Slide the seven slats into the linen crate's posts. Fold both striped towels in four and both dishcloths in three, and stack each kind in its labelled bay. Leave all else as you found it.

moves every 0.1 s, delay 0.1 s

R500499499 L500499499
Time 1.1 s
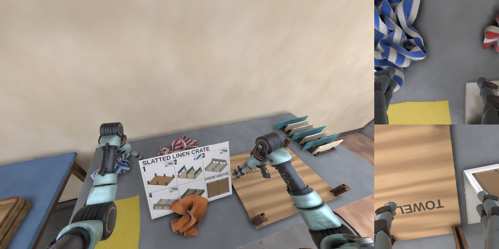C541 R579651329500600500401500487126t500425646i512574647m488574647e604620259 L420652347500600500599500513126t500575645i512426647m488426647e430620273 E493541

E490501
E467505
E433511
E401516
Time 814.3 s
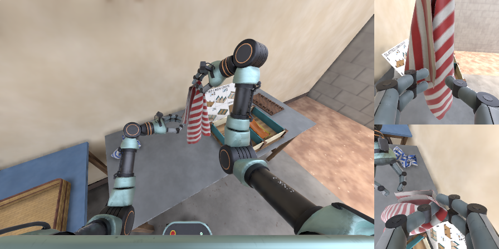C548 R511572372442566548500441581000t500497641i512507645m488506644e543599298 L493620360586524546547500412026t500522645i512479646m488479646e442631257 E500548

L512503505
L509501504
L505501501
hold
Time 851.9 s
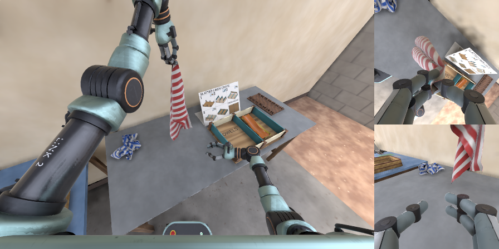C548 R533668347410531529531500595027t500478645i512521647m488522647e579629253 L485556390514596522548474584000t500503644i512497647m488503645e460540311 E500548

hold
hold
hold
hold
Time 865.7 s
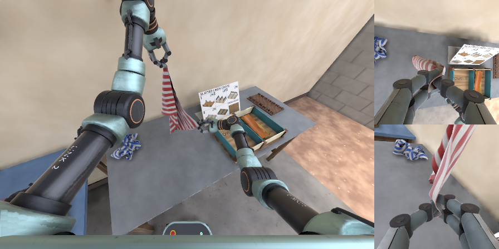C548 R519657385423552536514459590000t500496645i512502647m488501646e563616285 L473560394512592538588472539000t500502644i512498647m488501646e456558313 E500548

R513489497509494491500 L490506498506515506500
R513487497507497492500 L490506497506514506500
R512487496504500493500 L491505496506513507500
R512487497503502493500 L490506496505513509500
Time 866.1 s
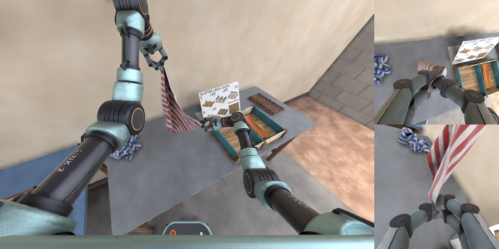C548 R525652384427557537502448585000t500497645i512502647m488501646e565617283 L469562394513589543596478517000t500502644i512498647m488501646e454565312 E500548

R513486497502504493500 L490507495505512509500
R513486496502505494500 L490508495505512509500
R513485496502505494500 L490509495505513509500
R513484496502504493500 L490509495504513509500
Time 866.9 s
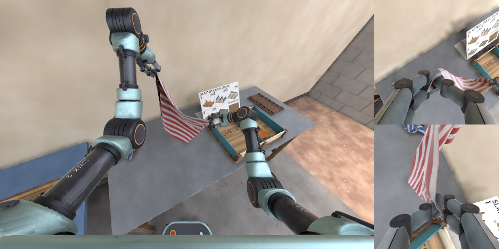C548 R536640383444567548501442582000t500497645i512502647m488500646e568621277 L460570392508585552598504479000t500502644i512499646m488500646e452580309 E500548

R511484496501504493500 L491510494504512508500
R507489498 L494506496502507505500
R502496498501501499500
L500499499501500501500
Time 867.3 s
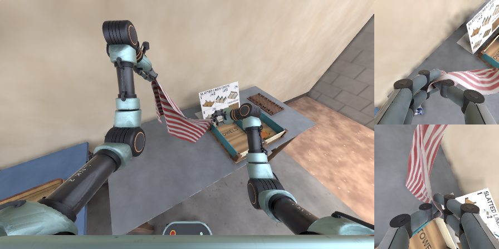C548 R541635382452571552500441581000t500497645i512502647m488500646e568621277 L457574390507583555592516465000t500502644i512499646m488500646e451586307 E500548

R500500499
L500499498500500500500
hold
hold
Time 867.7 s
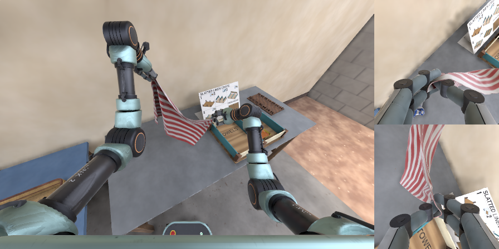C548 R541635382452570553501440580000t500497645i512502647m488500646e568622276 L457574390506583556592517465000t500502644i512499646m488500646e451586307 E500548

hold
R504492498501502497500 L497504497502505504500
R508486497501504494500 L493509495504510508500
R509483496502505493500 L491512494505513509500
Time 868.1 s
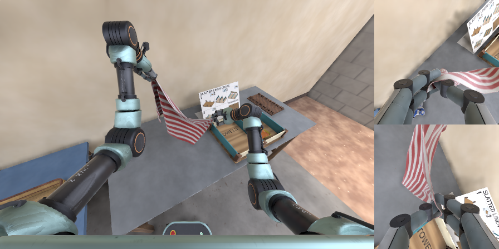C548 R542634382454571553501440580000t500497645i512502647m488500646e568622276 L456574390506582556591519463000t500502643i512499646m488500646e451587306 E500548

R508483496502504494500 L491510495505513509500
R508483497501504494500 L491511495503513510500
R508484497501504494500 L493511495502512511500
R507484497501505495500 L494511494502512511500
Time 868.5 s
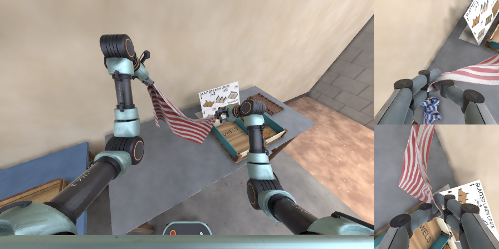C548 R546627381464573557500438579000t500497645i512503647m488500646e568621277 L453579389506580560579533448000t500502643i512499646m488499646e449594303 E500548

R507484497501505495500 L494510493502511511500
R507483497501504495500 L493511493502511511500
R506483497501504495500 L494512493502512511500
R506483497502504495500 L494512493502512511500
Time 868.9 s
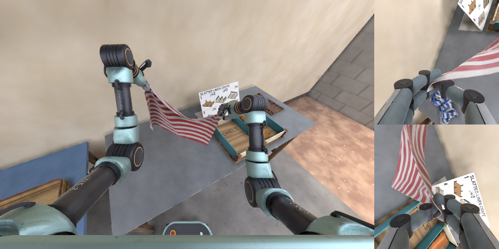C548 R549621380472575560501437578000t500497645i512503648m488501646e566621278 L450584387504579561565545439000t500502643i512499646m488499646e448599300 E500548

R506483497502504495500 L495512493502512511500
R506482497501504495500 L495512492502512511500
R506482498501504495500 L495512492502512511500
R505483498501504495500 L495513492501511511500
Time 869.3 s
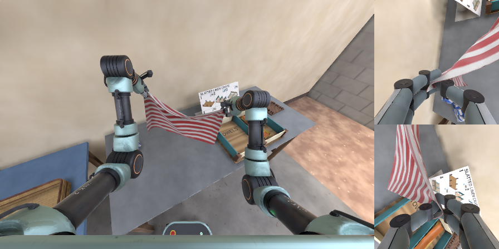C548 R552614379482575564501435576000t500497645i512503648m488501646e563620280 L448590384502577563543557430000t500502643i512499646m488499646e447605296 E500548

R504484497501504495500 L496513492501511512500
R504482497501505495500 L497513491502512512500
R505483498501505495500 L497513491502512511500t500476484
R503485498501504495500 L497511492502510509500
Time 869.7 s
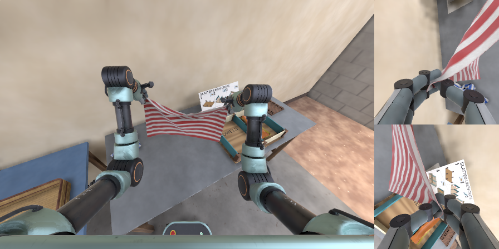C548 R554607379492575566501434575000t500497645i512503648m488501646e559618283 L446595381500576565520564425000t500502643i512499646m488499646e447611290 E500548

R502487498501503496500 L497509494501508508500
R501489498501502497500 L498507495501506506500
R502493498 L499505496501505504500
R501496498500501499500 L500502497
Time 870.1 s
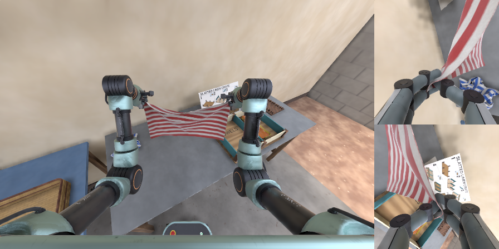C548 R556601378499574567500433574000t500497645i512503648m488501646e556616285 L445600379500575566503566425000t500502643i512499646m488499646e446615286 E500548

L500500498500501501500
hold
R500500499
hold
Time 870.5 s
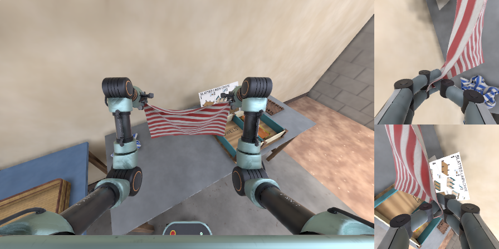C548 R556600378500574567500433574000t500497645i512503648m488501646e555615286 L445600378500574567500567426000t500502643i512499646m488499646e446615285 E500548

hold
hold
hold
hold
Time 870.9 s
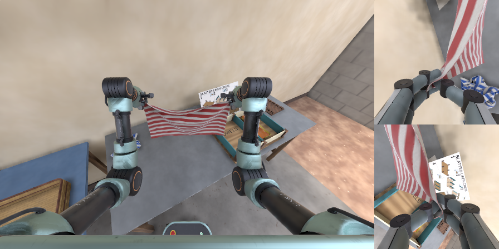C548 R556600378500574567500433574000t500497645i512503648m488501646e555615286 L445600378500575567500567425000t500502643i512499646m488499646e446615285 E500548

hold
hold
hold
hold
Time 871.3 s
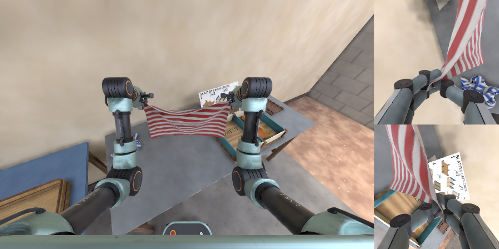C548 R556600378500574567500433574000t500497645i512503648m488501646e555615286 L445600378500575567500567425000t500502643i512499646m488499646e446615285 E500548

hold
hold
hold
hold
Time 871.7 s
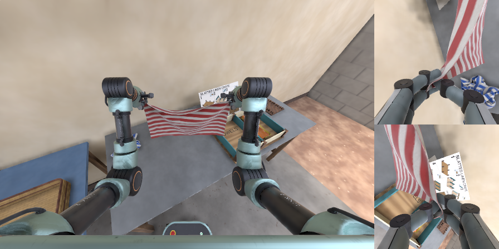C548 R556600378500574567500433574000t500497645i512503648m488501646e555615286 L445600378500575567500567425000t500502643i512499646m488499646e446615285 E500548

hold
hold
hold
hold
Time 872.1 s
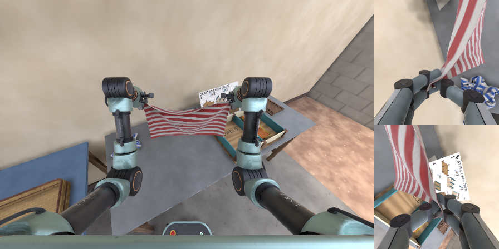C548 R556600378500574567500433574000t500497645i512503648m488501646e555615286 L445600378500575567500567425000t500502643i512499646m488499646e446615285 E500548

hold
hold
hold
hold
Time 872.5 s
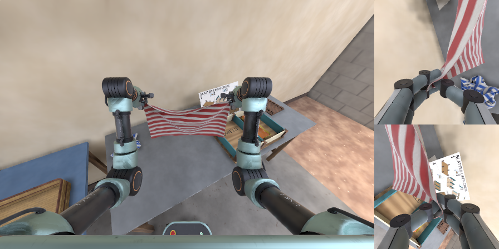C548 R556600378500574567500433574000t500497645i512503648m488501646e555615286 L445600378500575567500567425000t500502643i512499646m488499646e446615285 E500548

hold
hold
hold
hold
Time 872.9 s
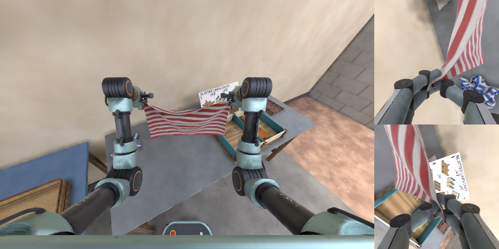C548 R556600378500574567500433574000t500497645i512503648m488501646e555615286 L445600378500575567500567425000t500502643i512499646m488499646e446615285 E500548

hold
hold
hold
hold
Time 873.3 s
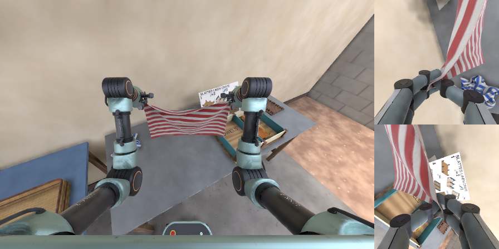C548 R556600378500574567500433574000t500497645i512503648m488501646e555615286 L445600378500575567500567425000t500502643i512499646m488499646e446615285 E500548

hold
hold
hold
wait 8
R496499500 L494499500
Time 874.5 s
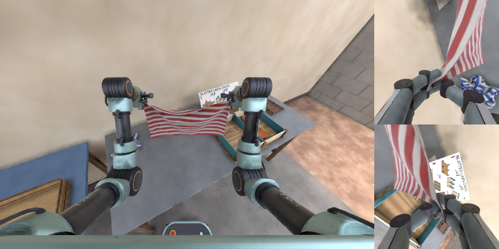C548 R556600378500574567500433574000t500497645i512503648m488501646e555615286 L445600378500575567500567425000t500502643i512499646m488499646e446615285 E500548

R493499501 L488499501
R490499502 L484499502
R490499502 L484499502
R491500502 L485499502501500500500
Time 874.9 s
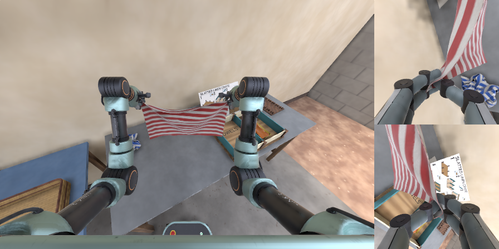C548 R554600379500575567500433575000t500497645i512503648m488501646e552615286 L441600379500575567500567425000t500502643i512499646m488499646e441615286 E500548

R493500502 L487499502
L492500500
L497499499
hold
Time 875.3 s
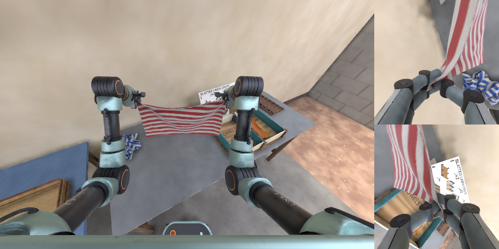C548 R550601380500575567500433575000t500497645i512503648m488501646e549614286 L435600380500574567500567426000t500502643i512499646m488499646e434615286 E500548

hold
R500499498
hold
R500501499 L500501499
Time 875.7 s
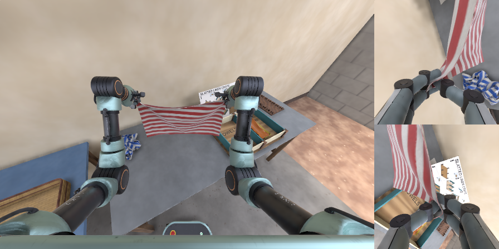C548 R550601380500574567500433574000t500497645i512503648m488501646e549614286 L435600380500574567500567426000t500502643i512499646m488499646e434615286 E500548

R500506499e499506500 L500506499e500506500
R500513499e499514500 L500513499e500514501
R500520499e499521500 L500520499e500520500
R500524499e500523498 L500524499e500523498
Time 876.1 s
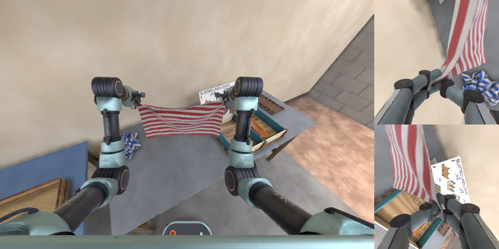C548 R550601380500574567500433574000t500497645i512503648m488501646e548614286 L435601380500574567500567426000t500502643i512499646m488499646e434615286 E500548

R500525499e500524497 L500525499e500523498
R501523498e500523498 L500524498e500523498
R501521498e500522499 L500521498e500521500
R500520499e500521500 L500519499e500521501
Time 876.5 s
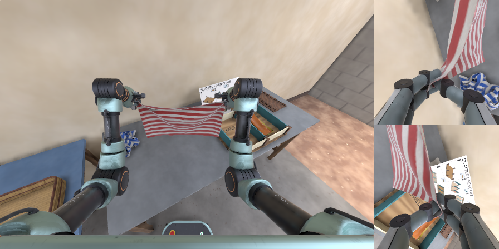C548 R550602380500574567500433574000t500497645i512503648m488501646e549615285 L435602380500574567500567426000t500502643i512499646m488499646e434615285 E500548

R500520499e499521500 L500519499e500520501
R500520499e499521500 L500520499e500521501
R500519499e500521500 L500520499e500521501
R500519499e500521501 L500519499e500521501
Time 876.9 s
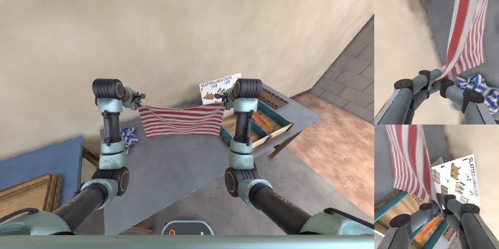C548 R550603380500574567500433574000t500497645i512503648m488501646e548615285 L435602380500574567500567426000t500502643i512499646m488499646e434615285 E500548

R500516499e500520502 L500516499e500519503
R501510499e500514503 L500509499e500513504
hold
hold
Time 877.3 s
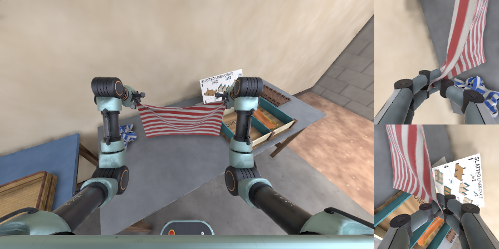C548 R550601380500575567500433575000t500497645i512503648m488501646e549614286 L435601380500574567500567426000t500502643i512499646m488499646e434615286 E500548

R500498498 L501499498
hold
R500500499
hold
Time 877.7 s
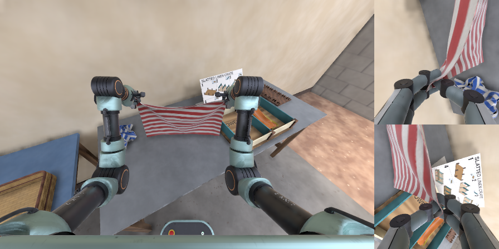C548 R550601380500574567500433574000t500497645i512503648m488501646e549614286 L435600380500574567500567426000t500502643i512499646m488499646e434615286 E500548

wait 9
R501502498 L499503498499500500500
R502506496499499500500 L498507496498500500500
R503512493497499501500 L498512493497500500500
R504516490496498501500 L498515490496500500500
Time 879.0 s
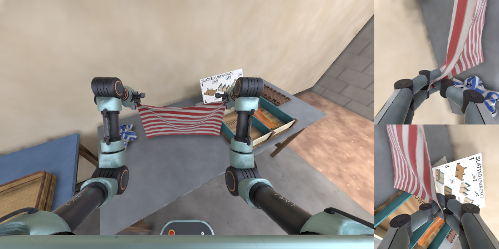C548 R551602380499575566500434575000t500497645i512503648m488501646e549615285 L435602380500575566500566425000t500502643i512499646m488499646e434615286 E500548

R502519486496498502500 L499519485496500500500
R501521481496498502500 L500521481496500500500
R500521478496499502500 L501521479496501500500
R500521478496498502500 L500520478496501500500
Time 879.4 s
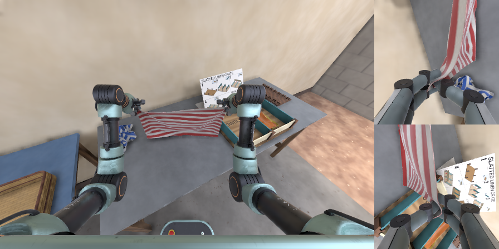C548 R552610374496579562499438579000t500497645i512503648m488501646e552619281 L434610374500579562501562421000t500502643i512499646m488499646e433619280 E500548

R500521478496498502500 L500521477496500500500
R501520478496499502500 L500520477496500500500
R501520476496499502500 L500519477496500500500
R500519476496498503500 L500519476496500500500
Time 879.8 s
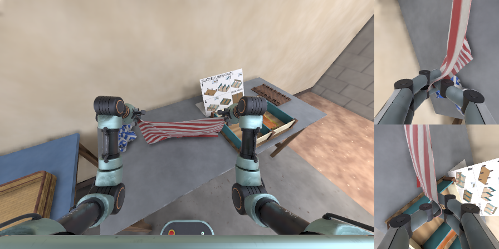C548 R552619365492582557499443582000t500497645i512504648m488501646e554624273 L435619365500582557500557418000t500502643i512499646m488499646e431624272 E500548

R500518476496498502500 L501518476495500500500
R501518476495499502500 L501518476495500500500
R500517475495499502500 L500517475495500500500
R500517475495499501500 L500517474495500500500
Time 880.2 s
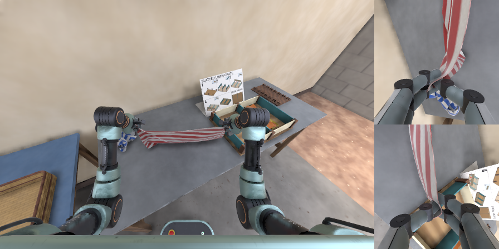C548 R552627356489585552499448585000t500497645i512504648m488501646e558628264 L435627355500586552501552414000t500502643i512499646m488499646e430628264 E500548

R500516474495499501500 L500516474495500501500
R501515474495500501500 L500516474495500501500
R501515474495500502500 L500515474495500500500
R500515474496499502500 L500514474496500500500
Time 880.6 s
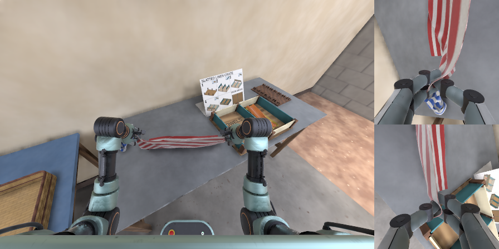C548 R552634345487588546499454589000t500497645i512504648m488501646e560631255 L435635345500589545500545411000t500502643i512499646m488499646e430630255 E500548

R500515473496499501500 L499515473496500500500
R501514474496499501500 L500514474496501500500
R501513476496499501500 L500512476497501500500
R500510480497500501500 L500510480497500500500
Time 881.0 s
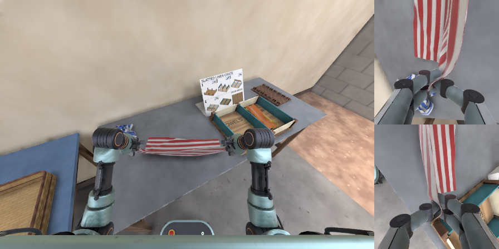C548 R552641334484590540499459591000t500497645i512504648m488501646e563633245 L435641334500592540500540408000t500502643i512499646m488499646e427632245 E500548

R500507485498500501500 L500507485
R500505490 L500504491499500500500
L500502495499500500500
hold
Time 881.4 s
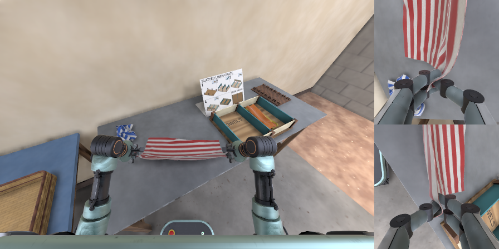C548 R552645328483591538499462592000t500497645i512504648m488501646e564634239 L435644327500593538500538407000t500502643i512499646m488499646e426633239 E500548

hold
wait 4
L500500500
hold
hold
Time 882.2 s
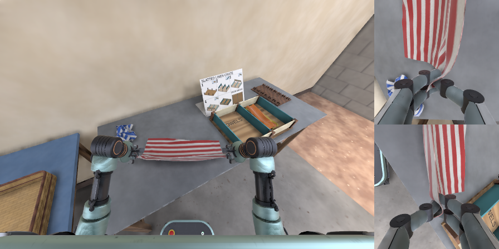C548 R552645327483591538500462592000t500497645i512504648m488501646e564634238 L435645327500593537500537407000t500502643i512499646m488499646e426633239 E500548

hold
R500496503 L501496504501500500500
R500491508501500500500 L501491509502500500500
R500485515503500500500 L500485516504500500500
R500480521504500500500 L499480521505501501500
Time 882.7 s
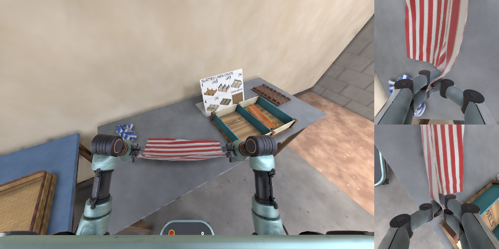C548 R552643329483591538499461592000t500497645i512504648m488501646e564634241 L435643329500592538501538408000t500502643i512499646m488499646e427633241 E500548

R499475527506501499500 L499475527506501501500
R499472531506501499500 L500471531507500500500
R499469533507501499500 L499469533508500500500
R499467534507501498500 L499468533507500500500
